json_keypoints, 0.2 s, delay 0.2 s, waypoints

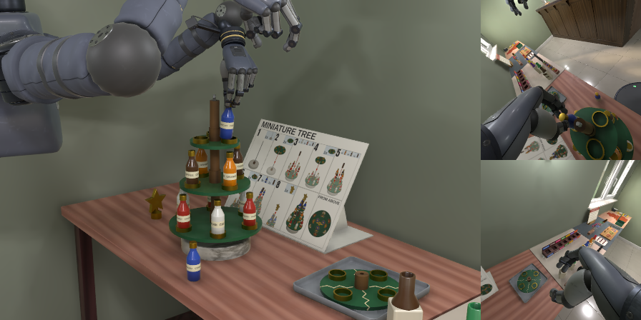R 476 -336 1334, 31 29 -90, 69 -72 0, 43, tips 14 18 124, 24 75 125, 6 76 125, -10 40 66, -22 39 60. L 533 43 1165, -10 6 -99, 2 100 6, 9, tips 15 -34 124, 24 -59 125, 6 -58 125, -10 -43 56, -22 -42 51. Base. Camera 34 -1324 1409, 35 90 -26, 93 -36 0
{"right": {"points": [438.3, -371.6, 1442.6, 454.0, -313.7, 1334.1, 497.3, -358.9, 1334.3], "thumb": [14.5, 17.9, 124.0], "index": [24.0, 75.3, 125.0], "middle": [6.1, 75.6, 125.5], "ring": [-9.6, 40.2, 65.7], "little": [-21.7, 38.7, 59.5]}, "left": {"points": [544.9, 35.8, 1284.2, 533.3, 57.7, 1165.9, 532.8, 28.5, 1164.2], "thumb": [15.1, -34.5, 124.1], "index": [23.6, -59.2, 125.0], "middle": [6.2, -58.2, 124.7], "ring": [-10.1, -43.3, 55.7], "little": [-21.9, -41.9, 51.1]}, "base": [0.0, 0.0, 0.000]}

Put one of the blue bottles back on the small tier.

{"right": {"points": [438.6, -372.6, 1441.9, 454.3, -314.6, 1333.5, 497.6, -359.8, 1333.6], "thumb": [14.6, 17.9, 124.0], "index": [24.0, 74.9, 125.0], "middle": [6.0, 76.0, 125.1], "ring": [-9.7, 40.3, 64.8], "little": [-21.5, 38.7, 59.5]}, "left": {"points": [546.1, 35.0, 1276.1, 534.3, 52.6, 1157.5, 534.0, 32.7, 1156.3], "thumb": [16.4, -47.2, 120.2], "index": [22.5, -53.7, 123.5], "middle": [5.5, -53.0, 122.7], "ring": [-10.2, -43.6, 55.5], "little": [-21.5, -41.9, 51.1]}, "base": [0.4, 0.0, 0.001]}
